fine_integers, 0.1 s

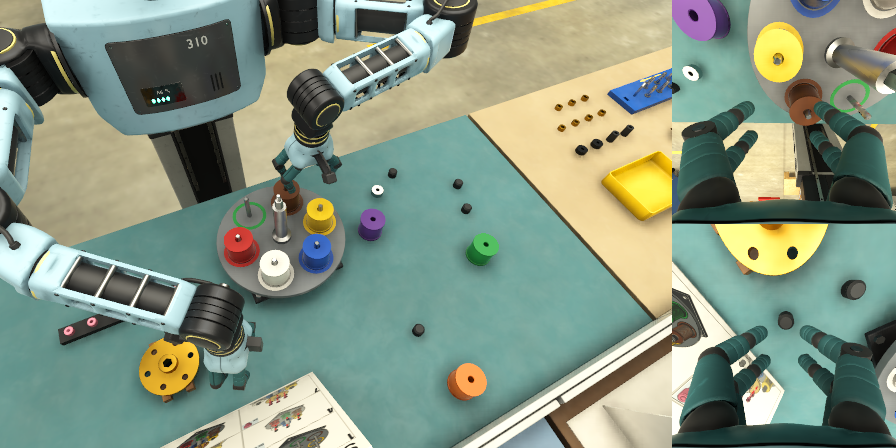R 544 -86 57, 0 0 -100, -87 50 0, 33, tips 19 -25 131, 19 24 131, -19 24 131, -19 -24 131. L 284 161 153, -16 0 -99, 0 -100 -1, 61, tips 19 39 131, 19 -39 131, -19 -39 131, -19 39 131. Base. Camera 751 -51 783, -45 29 -84, 44 89 7
54407,-8610,5743,-15770,27171,-59,3262,1854,-2460,13098,1857,2422,13082,-1857,2438,13131,-1857,-2388,13129,28411,16118,15293,-31267,-28,2501,6106,1895,3872,13119,1857,-3853,13086,-1857,-3873,13081,-1857,3861,13072,0,0,0

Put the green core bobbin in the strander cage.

54422,-8561,5743,-15772,27177,-77,3282,1854,-2480,13102,1857,2424,13060,-1857,2500,13067,-1857,-2436,13093,31630,22570,16039,-31236,-36,2093,6129,1896,3862,13125,1857,-3879,13085,-1857,-3931,13076,-1857,3888,13071,-6,-1,1
